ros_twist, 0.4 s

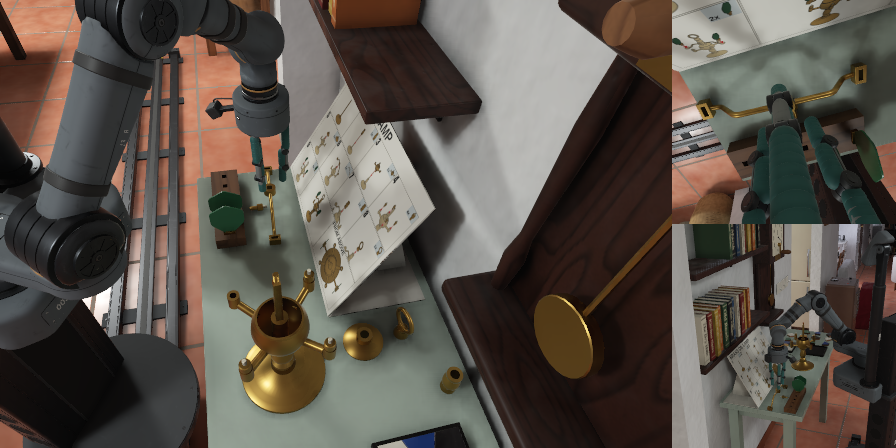R 338 372 88, 1 1 -100, 81 -58 0, 43. Base. Camera 617 -273 726, -13 65 -75, 97 25 5

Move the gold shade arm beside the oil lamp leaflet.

twist: {linear: {x: 0.000, y: 0.000, z: -0.051}, angular: {x: -0.01, y: 0.02, z: 0.00}}
gripper: {position: 0.043}
cmd_vel: {linear: {x: 0.000, y: 0.000}, angular: {z: 0.000}}
